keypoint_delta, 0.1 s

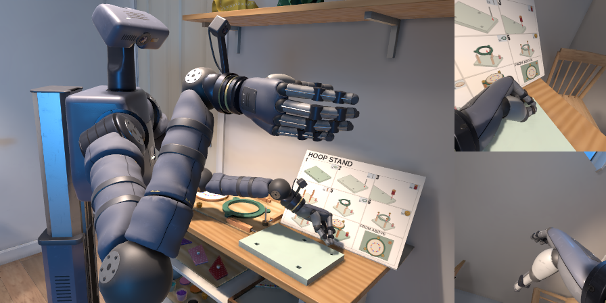R 152 45 481, 100 0 -3, -3 7 -100, 96, tips 15 -12 123, 21 106 124, 4 106 125, -13 107 122, -28 104 102. L 342 538 959, 28 71 -65, -92 -1 -40, 0, tips 14 -38 124, 18 -49 125, 6 -44 71, -10 -40 63, -21 -40 57. Base. Camera 600, 1 26 96, 100 -4 0

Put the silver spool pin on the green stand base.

R500500500 L498500502t501497499i500498500m500500500r500500500l500500500 B500500500
